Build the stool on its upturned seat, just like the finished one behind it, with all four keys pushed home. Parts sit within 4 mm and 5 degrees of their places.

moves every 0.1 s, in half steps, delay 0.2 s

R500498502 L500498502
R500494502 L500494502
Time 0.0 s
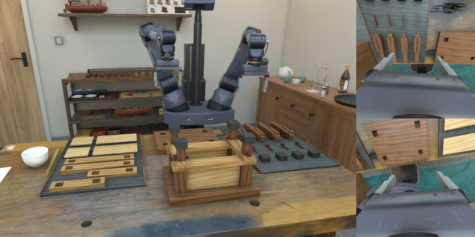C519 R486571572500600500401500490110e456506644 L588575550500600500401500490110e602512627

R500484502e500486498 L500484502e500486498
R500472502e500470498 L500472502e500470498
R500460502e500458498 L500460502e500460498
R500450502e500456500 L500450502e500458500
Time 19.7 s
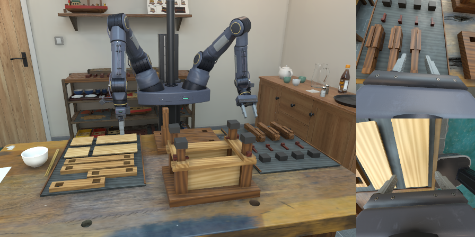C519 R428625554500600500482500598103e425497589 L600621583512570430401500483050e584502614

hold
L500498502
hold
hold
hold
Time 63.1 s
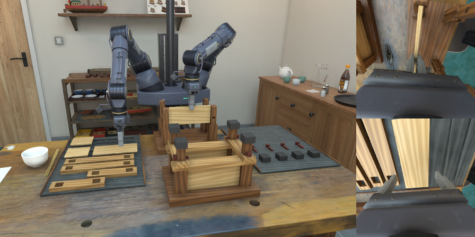C519 R433626523500600500482500598103e430510577 L515592536499600500482500598007e559509597

R502538502 L502518502
R502540502 L500514502
R502524502 L500508502
R500506504
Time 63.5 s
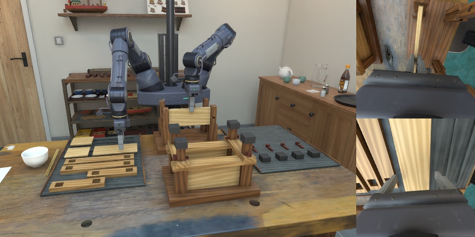C519 R433631523500600500482500598103e430514575 L515594536499600500482500598007e559510597

R500498502
hold
R502500502 L502500502
R502512502 L502512502
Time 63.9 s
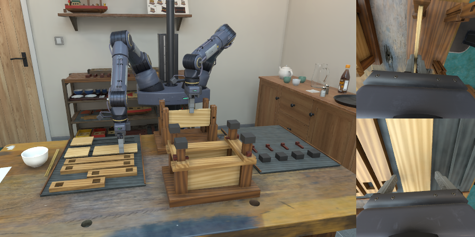C519 R433635523500600500482500598103e430516574 L515596536499600500482500598007e559510596

R502522502500500500460 L502528502
R500516502500500500460 L500540502
R500504502500500500460 L500548502
L500552504
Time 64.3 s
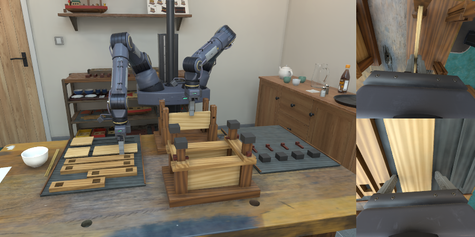C519 R433638523500600500482500598103e431519573 L515601536499600500482500598007e559513595

R502498502500500500460 L502550502
R502496502500500500490 L502544502
R502496502500500500490 L502534502
R500498502500500500490 L502524502
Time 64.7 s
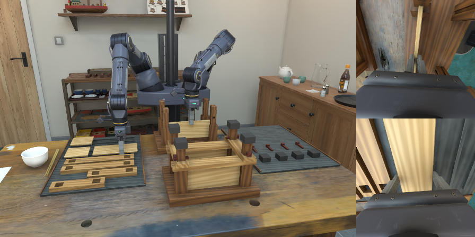C519 R433638523500600500482500598087e431519573 L515612536499600500482500598007e558518592

R500498502 L502514502
L500506502
hold
hold
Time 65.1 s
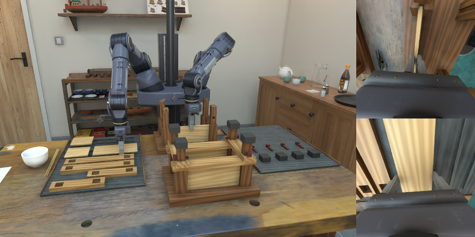C519 R433638523500600500482500598087e431519573 L515616536499600500482500598007e558520591

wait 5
R500496500
hold
hold
hold
L500498502
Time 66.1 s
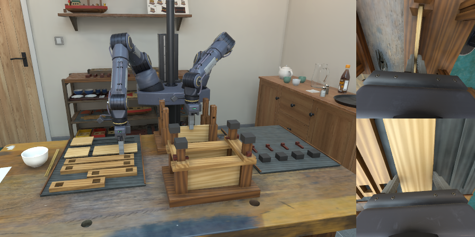C519 R433638522500600500482500598087e430519573 L515616536499600500482500598007e558520591

hold
hold
hold
L502498502500500500515
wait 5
R500492502 L502492502500500500513
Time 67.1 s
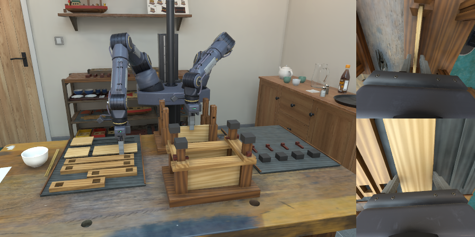C519 R433638522500600500482500598087e430519573 L515616536499600500482500598022e558520591

R500474504 L502476502
R503452508504504496500 L500450502
R511432517513514487500 L500420504
R518428527522524480500 L500398504
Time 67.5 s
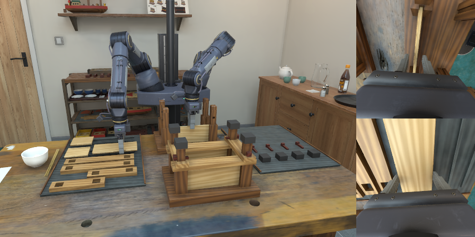C519 R433633523501600501484499599087e430515575 L515611536499600500482500598035e558517592

R523436536528534472500 L500380502
R529444542533540466500 L491374507500494500500
R529446544535542465500 L473378518498482502500
R531446542537542463500 L452384528496470504500e482452531
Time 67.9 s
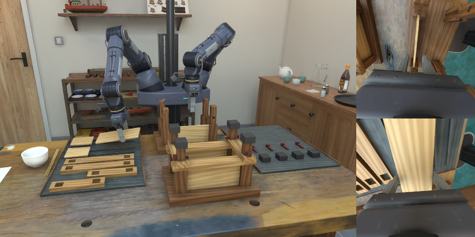C519 R438619530523596518505480598087e423511578 L514587537499600500481500598035e558506599

R531446542537540463500 L441392536496462504500
R531446540535540465500 L433402539498458504500
R531442538535542465500 L422408546498450506500
R529442536535540465500 L418426550500444506500
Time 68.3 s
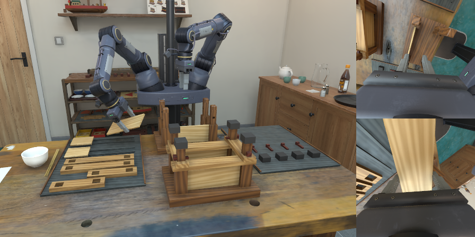C519 R444609538551581529523454586087e416511580 L504565542497600496459502591035e555497604

R529444536535540465500 L418448554502440504500
R528442534537540465500 L416464556504438502500
R526442532535540465500 L418474554504438500500
R526442532535540465500 L422480552506438498500
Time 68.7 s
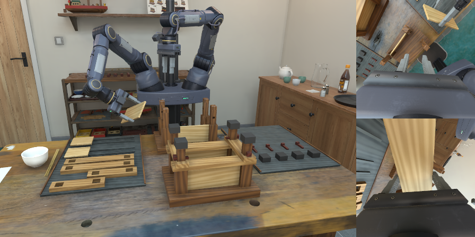C519 R450597545579556527530427562087e408510585 L485551553496600495425500566035e545489611

R526442532535540465500 L430484549508442497500
R526440530535540465500 L443492542506452498500
R524442530535540466500 L466508528504470498500
R524442528535538467500 L487518513502484500500
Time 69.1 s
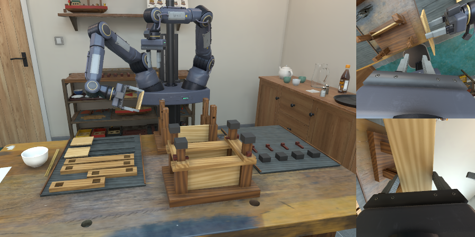C519 R455584552596526511522407531087e401507592 L468547564500600499404500527035e531487614

R528442522530534470500 L498512506
R531446514522526478500
R531454508513514487500
R526468502504506494500
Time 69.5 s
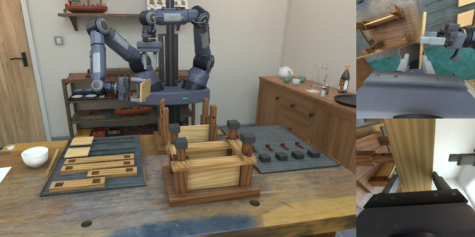C519 R462571557599502485502400502087e397500601 L465550566500600500401500517035e527488614

R514484501 L502500502
hold
hold
hold
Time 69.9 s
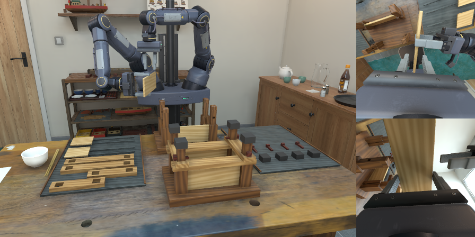C519 R465567557598500482500400500087e398497603 L465550566500600500401500517035e527488614

hold
hold
R504498502
L502498502
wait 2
L500510504
L500522504
